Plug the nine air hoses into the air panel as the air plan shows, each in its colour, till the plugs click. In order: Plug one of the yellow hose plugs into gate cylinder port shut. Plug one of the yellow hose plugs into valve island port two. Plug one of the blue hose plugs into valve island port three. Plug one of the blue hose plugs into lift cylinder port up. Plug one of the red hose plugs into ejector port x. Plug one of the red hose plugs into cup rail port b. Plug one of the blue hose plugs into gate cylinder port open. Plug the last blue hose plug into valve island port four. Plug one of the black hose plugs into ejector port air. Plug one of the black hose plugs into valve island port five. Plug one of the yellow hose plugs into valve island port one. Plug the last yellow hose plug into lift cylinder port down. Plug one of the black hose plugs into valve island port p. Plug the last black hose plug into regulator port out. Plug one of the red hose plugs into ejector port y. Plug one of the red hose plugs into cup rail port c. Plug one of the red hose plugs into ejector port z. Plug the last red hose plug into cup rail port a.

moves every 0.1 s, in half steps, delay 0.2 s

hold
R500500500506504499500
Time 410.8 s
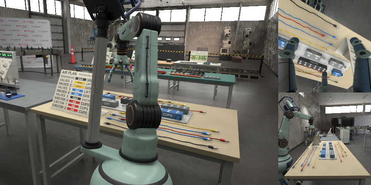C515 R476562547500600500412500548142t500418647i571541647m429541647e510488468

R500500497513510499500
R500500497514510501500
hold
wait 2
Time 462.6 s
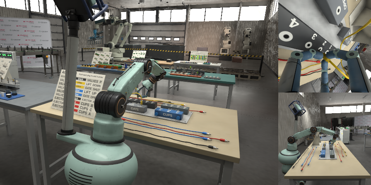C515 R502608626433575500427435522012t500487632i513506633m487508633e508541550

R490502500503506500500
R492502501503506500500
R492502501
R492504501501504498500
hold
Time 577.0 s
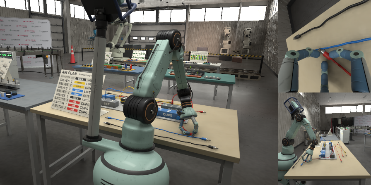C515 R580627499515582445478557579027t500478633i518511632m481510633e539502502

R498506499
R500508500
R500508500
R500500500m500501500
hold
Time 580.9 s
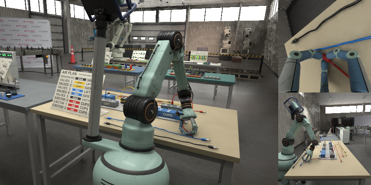C515 R578629498510582444486557581013t500486631i512506632m486507632e540503502

R499490509
R497476518
R494460528
R493446537
R490430547
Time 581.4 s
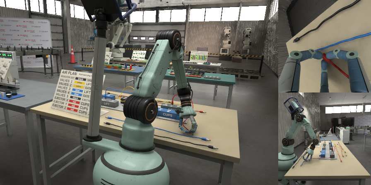C515 R578624502510582444486557581013t500486631i512506632m486507632e538501501

R490418555
R490412562
R490410562502502501500
R488410561512502504500t500501501i492499495m509497494
R489410559525502506500t500500501i491499495
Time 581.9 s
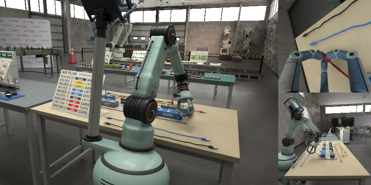C515 R575601517510583445486556581011t500487630i512506632m486507632e530495496

R489412559540502507500m510497494
R485416561549504508500m509498494
R482422566555504510500
R481436568557502509500
R476452571560502509500m510498494
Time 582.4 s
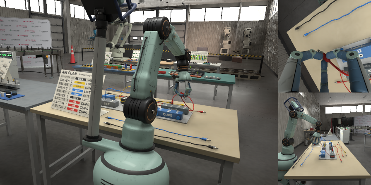C515 R570578535503598479485521597012t500487631i512506632m486507632e520488482

R472464576560504509500
R467486580560504509500
R463510582560504509500
R464542573560502509500i491499495
R470570562557502507500t500499501
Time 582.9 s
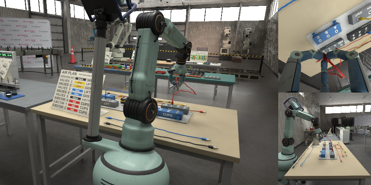C515 R562572558496594533489466593012t500487631i512506632m486507632e513485472

R482590539545504506500
R491602519534504505500
R501598506519504501500
R503586500
R500570497
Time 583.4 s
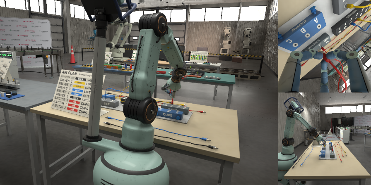C515 R557593569493576565493435576012t500486631i512507632m486506632e519487480

R500550497
R500526497m510499494
hold
hold
hold
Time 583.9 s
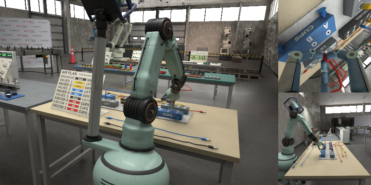C515 R557605568493576565493435575012t500486632i512507632m486506632e525490486

hold
hold
hold
hold
R500506497503500500500
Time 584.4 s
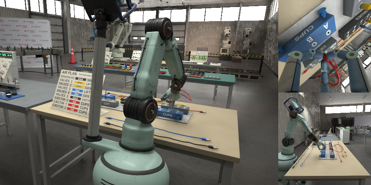C515 R557604568493576565493435575012t500486632i512507632m486506632e525490486

R499510494504500498500
R500510493505500496500
R500510493
R499510492504500498500
R499510492504500498500
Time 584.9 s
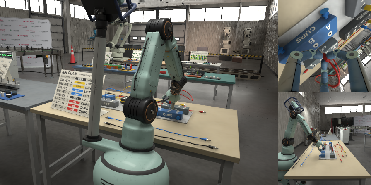C515 R557607567495574567492433573012t500486632i512507632m486506632e526491487

R500510493504500498500
R500508493502500497500
R501506496
hold
hold
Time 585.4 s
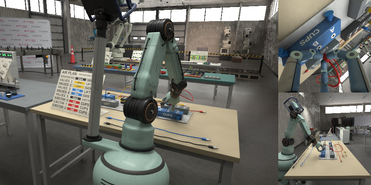C515 R557609565496572569490431572012t500486632i512507632m486506632e527491488

hold
hold
hold
Ri491499494
Rm510500494
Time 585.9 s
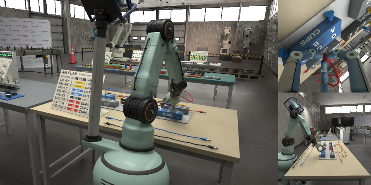C515 R557609565496572569490431572012t500486632i512507632m486506632e527491488

hold
hold
hold
hold
R499500504499500502500
R499502509498498503500
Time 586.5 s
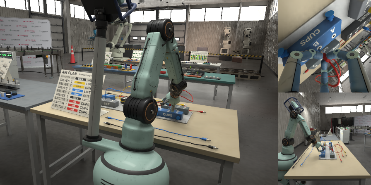C515 R557609565496572569490431572012t500486632i512507632m486506632e527491488

R499502509496498505500
R499502509495498504500
R498504506496498502500
R499506502
R500504500
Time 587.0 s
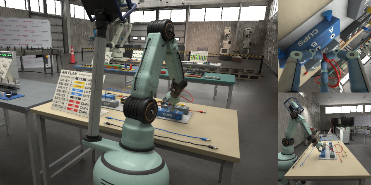C515 R557609567493574567491433574012t500486632i512507632m486506632e528492489

R500504500
R500504500
R500504500
R500506500
R500508500t500503498i493496496m507497496
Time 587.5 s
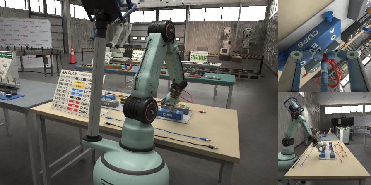C515 R557611567493574567491433574012t500486632i512507632m486507632e528492490

R500500500
hold
Ri493497495m508497495
hold
Rt500501500
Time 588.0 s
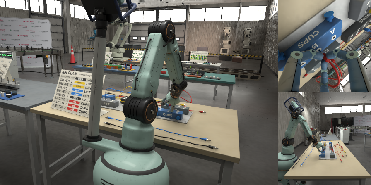C515 R557611567493574567491433574011t500488630i512506632m486506632e528492490

hold
Ri492497495
hold
R500502500i492498495m509498495
hold
R500504500t500500501
R500506500
Rm509498495
hold
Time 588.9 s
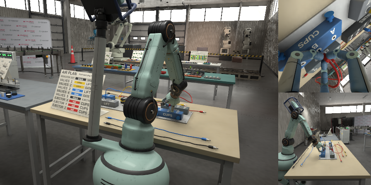C515 R557611567493574567491433574011t500488630i512507632m486507632e529493490

hold
R498496499
R498490499
R501488496i491498494m509498494
R501492491
R501494488
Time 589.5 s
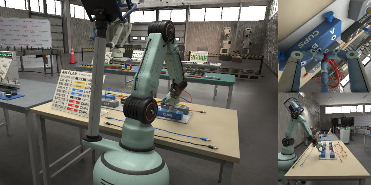C515 R557610567493574567491433574011t500488631i512506632m486507632e528492489

R503496490
R502498494t500499500
hold
hold
Rt500500501
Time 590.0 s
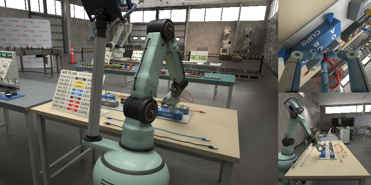C515 R557609565493574567491433574011t500488631i512506632m486506632e527491488

hold
hold
hold
Rm509499495
hold
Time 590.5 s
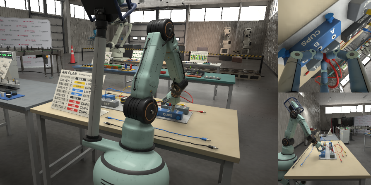C515 R557609565493574567491433574012t500487631i512506632m486506632e527491488

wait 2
R499500504
R500500507500500497500
R499502509
R500502507498500499500
R500502507497500498500m510500494
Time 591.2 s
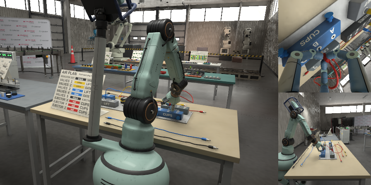C515 R557609566493574566490433574012t500487631i512506632m486506632e527491488

R498502506t500499500
R499504504m510500495
hold
R500504500
R500504500
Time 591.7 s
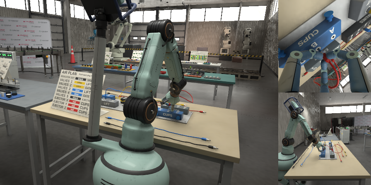C515 R557610567494576565490434575012t500486631i512506632m486506632e527492489

R500504500
R500504500
R500506500
R500508500t500503498i493497496m507497496
R500500500
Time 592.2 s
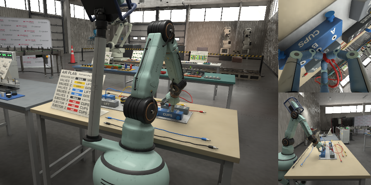C515 R557611568494575565490434575012t500486631i512507632m487507632e528492490

hold
Rm508498496
R500500500t500501500
Rm508498495
Ri492497495
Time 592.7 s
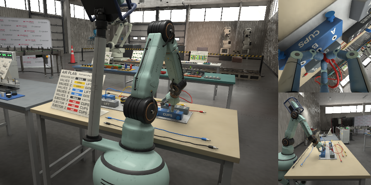C515 R557611567494575565490434575011t500488630i512506632m486506632e528492490

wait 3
R500502500i492498495
R500504500m509499495
R500506500
Rt500500501
hold
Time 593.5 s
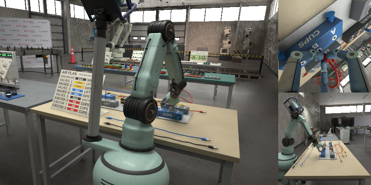C515 R557611567494575565490434575011t500488630i512506632m486506632e528492490

hold
R500500500
R500496500
R499492502
R500494503i491498494
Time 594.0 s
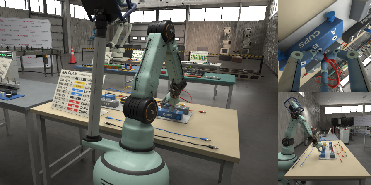C515 R557611567494575565490434575011t500488630i512506632m487507632e528492490

hold
R502502501
R502504501
R500506500i491498495
R500506500t500499501
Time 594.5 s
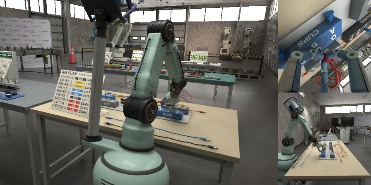C515 R557611568494575565490434575011t500488630i512506632m487506632e527492490

R499506502
R500498500
R500498500
Ri491497494
hold
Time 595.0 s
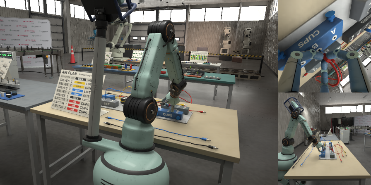C515 R557611568494575565490434575012t500487631i512507632m487506632e528492490

hold
Rm510499494
hold
Ri491498494
R500496500
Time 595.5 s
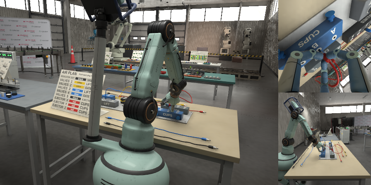C515 R557611568494576565490434575012t500487631i512506632m487506632e528492490

R500492500
R500492497
R500494493
R503494490m509499495
R501496488
R501498491
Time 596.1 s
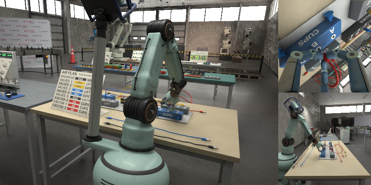C515 R557609567494575565490434575012t500487631i512506632m487506632e527491488

hold
hold
hold
R499500502
R498502506500500497500
R499504509
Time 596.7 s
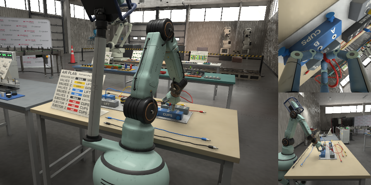C515 R557609565494575565490434575011t500487631i512506632m487506632e526491488

R499504509500498497500
R498504506501498498500
R499504502
R500504500
R500504500
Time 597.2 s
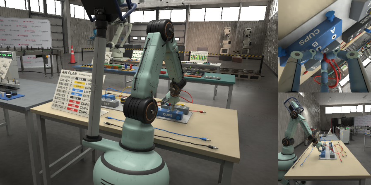C515 R557610567495576565488435575011t500487631i512506632m487506632e527491489

R500506500
hold
R500504500m510500494
R501508498t500502498i493497496m507497496
R500500500
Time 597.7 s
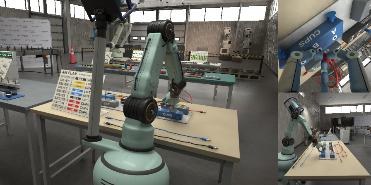C515 R557611567495575566488434574012t500487631i512506632m487506632e528492490

hold
R500498500
hold
hold
hold
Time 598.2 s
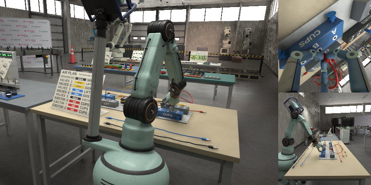C515 R557611567495575566488434575011t500488630i512506632m486505632e527492490

Rm508498495
R501502498t500503499i490496493m511497493
R501502496
R500504497i489495493
R500506500
R500508500
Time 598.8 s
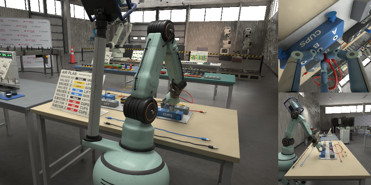C515 R557611567495575566488434574010t500489629i512506632m486506632e528492490

R500508500i489495492m512497492
R500510500t500501500
R500510500
R500510503i488496492
R500510500
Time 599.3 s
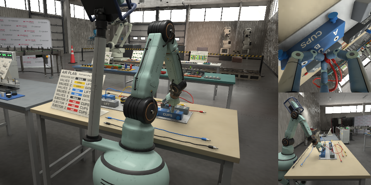C515 R557613566495575566488434574010t500490629i513506632m487506632e528492490

Rt500500501m512496493
Rm512496493
hold
hold
hold
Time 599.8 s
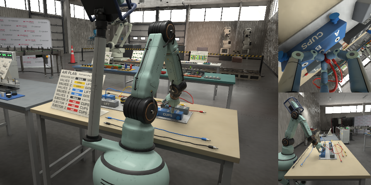C515 R557613566495575566488434574010t500490629i512507632m486506632e529493491

hold
Ri489496493m511497494
Ri495498497m505499497
R500504500t500499500i501500500m499500500
R499502502497500500500t500497500i502501500m498501500
R498502503486500499500t500495500i504502500m496502500
R498500503471500499500t500491502i505503500m496504500
R499496502465500497500t500489504m496504501
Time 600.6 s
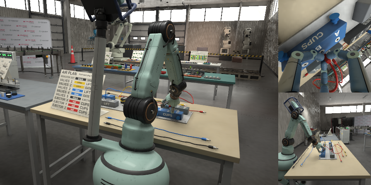C515 R557613566495578562488438577013t500489628i514507632m484507632e528492491

R502494504466500495500
R501494506468500497500t500497502m499501500
R501496506462500497500m501500500
R500496503458502497500
R503494502452502495500
